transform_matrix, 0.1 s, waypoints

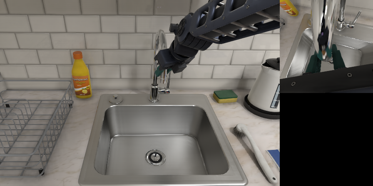R 728 364 243, 54 29 -79, 47 -89 0, 24. Camera 57 452 584, 84 -1 -54, -1 -100 1
matrix: 0.698 0.466 0.544 0.728 0.364 -0.885 0.290 0.364 0.617 -0.005 -0.787 0.243; gripper: 0.024

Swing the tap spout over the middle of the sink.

matrix: 0.697 0.467 0.544 0.728 0.367 -0.884 0.290 0.373 0.617 -0.002 -0.787 0.242; gripper: 0.022
